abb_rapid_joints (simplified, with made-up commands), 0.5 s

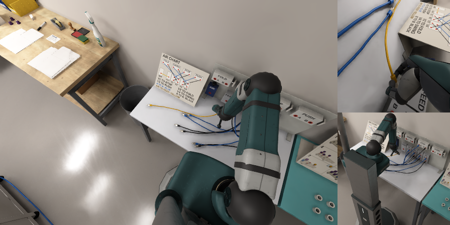R joints -15 72 102 -32 -69, 583 111 918, 46 -46 -76, 39 87 -29, 2, tips 19 35 105, 18 59 107, 6 45 62. Torso joints 915. Base. Camera -6 205 1846, 38 22 -90, 50 -86 0
MoveAbsJ [-14.8,72.0,101.8,-32.3,-68.7], v10, fine, tool0;
g_MoveTo 2.4;
Set_thumb [18.8,34.9,105.5];
Set_index [18.3,59.2,107.0];
Set_middle [6.4,45.4,62.1];
Set_torso [915.2];
Set_base [0.0,0.0,0.0];

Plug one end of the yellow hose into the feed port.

MoveAbsJ [-14.9,69.1,91.4,-0.2,-89.6], v300, fine, tool0;
g_MoveTo 0.0;
Set_thumb [19.9,46.3,99.4];
Set_index [20.7,47.9,101.3];
Set_middle [6.4,45.4,63.1];
Set_base [-0.1,0.0,0.0];
